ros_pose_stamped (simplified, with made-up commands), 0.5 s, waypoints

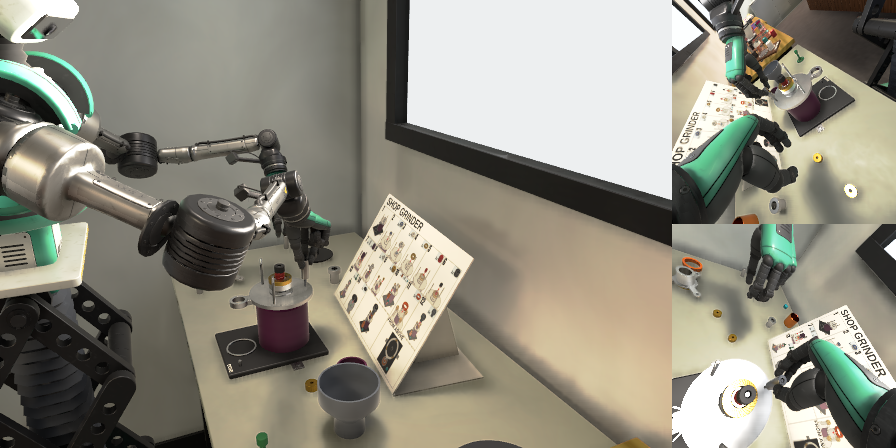R 480 1 192, 0 1 -100, 71 71 0, 9, tips 15 34 124, 23 58 125, 6 58 125, -10 43 56, -22 42 51. L 483 209 193, 0 0 -100, 0 100 0, 30, tips 16 -24 124, 24 -69 125, 6 -69 125, -10 -40 66, -21 -39 60. Base. Camera 172 -972 651, 34 87 -35, 93 -37 -2
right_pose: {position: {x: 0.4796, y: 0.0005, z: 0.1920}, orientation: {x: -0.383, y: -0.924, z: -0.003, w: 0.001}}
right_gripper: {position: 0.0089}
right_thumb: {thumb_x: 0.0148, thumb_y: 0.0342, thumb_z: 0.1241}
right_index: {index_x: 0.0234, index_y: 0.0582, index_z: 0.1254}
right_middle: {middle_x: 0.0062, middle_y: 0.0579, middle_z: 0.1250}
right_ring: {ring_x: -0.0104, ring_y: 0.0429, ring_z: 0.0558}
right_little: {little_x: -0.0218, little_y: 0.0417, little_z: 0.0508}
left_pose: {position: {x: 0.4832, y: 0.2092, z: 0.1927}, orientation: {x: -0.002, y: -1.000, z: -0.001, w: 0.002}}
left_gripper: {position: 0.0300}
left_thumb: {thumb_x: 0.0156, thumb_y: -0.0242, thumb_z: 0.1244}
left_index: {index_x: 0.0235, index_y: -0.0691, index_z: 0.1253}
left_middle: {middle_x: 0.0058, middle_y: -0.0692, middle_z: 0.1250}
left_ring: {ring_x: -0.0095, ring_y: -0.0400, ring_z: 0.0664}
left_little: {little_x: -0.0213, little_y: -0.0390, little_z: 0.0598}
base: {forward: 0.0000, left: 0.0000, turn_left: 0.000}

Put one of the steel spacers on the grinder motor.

right_pose: {position: {x: 0.4798, y: 0.0008, z: 0.1784}, orientation: {x: -0.383, y: -0.924, z: -0.003, w: 0.000}}
right_gripper: {position: 0.0000}
right_thumb: {thumb_x: 0.0158, thumb_y: 0.0452, thumb_z: 0.1208}
right_index: {index_x: 0.0221, index_y: 0.0516, index_z: 0.1232}
right_middle: {middle_x: 0.0061, middle_y: 0.0534, middle_z: 0.1231}
right_ring: {ring_x: -0.0107, ring_y: 0.0433, ring_z: 0.0556}
right_little: {little_x: -0.0211, little_y: 0.0409, little_z: 0.0514}
left_pose: {position: {x: 0.4833, y: 0.2092, z: 0.1926}, orientation: {x: -0.002, y: -1.000, z: -0.001, w: 0.003}}
left_gripper: {position: 0.0301}
left_thumb: {thumb_x: 0.0154, thumb_y: -0.0240, thumb_z: 0.1244}
left_index: {index_x: 0.0235, index_y: -0.0692, index_z: 0.1253}
left_middle: {middle_x: 0.0058, middle_y: -0.0693, middle_z: 0.1249}
left_ring: {ring_x: -0.0095, ring_y: -0.0399, ring_z: 0.0664}
left_little: {little_x: -0.0213, little_y: -0.0396, little_z: 0.0591}
base: {forward: -0.0001, left: 0.0000, turn_left: 0.000}
